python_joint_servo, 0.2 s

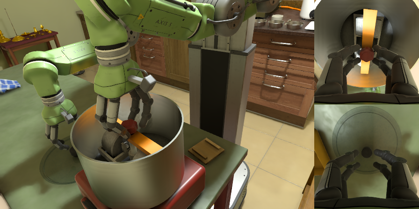R joints 0 20 21 52 142 115 149, 585 -193 80, 0 0 -100, 99 -11 0, 34, tips 18 -25 147, 18 25 146, -18 25 146, -18 -25 146. L joints -12 9 61 42 121 146 -51, 565 93 248, 0 0 -100, 100 -7 0, 30, tips 18 23 147, 18 -23 147, -18 -23 147, -18 23 146. Torso joints 825. Base. Camera 801 393 535, -63 -56 -54, -61 78 -10
right.servo_j([-0.008, 0.354, 0.367, 0.911, 2.481, 2.000, 2.594])
right.gripper.move(0.034)
right.move_thumb(0.018, -0.025, 0.147)
right.move_index(0.018, 0.025, 0.146)
right.move_middle(-0.018, 0.025, 0.146)
right.move_ring(-0.018, -0.025, 0.146)
left.servo_j([-0.212, 0.153, 1.063, 0.740, 2.118, 2.551, -0.887])
left.gripper.move(0.030)
left.move_thumb(0.018, 0.023, 0.147)
left.move_index(0.018, -0.023, 0.147)
left.move_middle(-0.018, -0.023, 0.147)
left.move_ring(-0.018, 0.023, 0.146)
torso.move(0.825)
base.move(0.000, 0.000, 0.000)

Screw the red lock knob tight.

right.move_thumb(0.018, -0.025, 0.146)
left.servo_j([-0.212, 0.180, 0.980, 0.827, 2.058, 2.625, -0.492])
left.move_thumb(0.018, 0.023, 0.146)
left.move_middle(-0.018, -0.022, 0.146)
left.move_ring(-0.018, 0.022, 0.146)
